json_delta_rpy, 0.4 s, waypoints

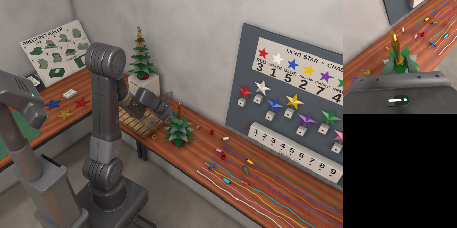R 494 -82 160, 47 -53 -71, -75 -66 0, 33. Base. Camera -365 -581 1112, 62 39 -68, 53 -85 0

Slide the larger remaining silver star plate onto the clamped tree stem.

{"arm": {"position": {"x": -15.3, "y": 30.7, "z": 20.0}, "rotation": {"roll": 1.7, "pitch": 3.8, "yaw": 3.3}}, "base": {"forward": 0.1, "left": 0.1, "turn_left": 0.0}}
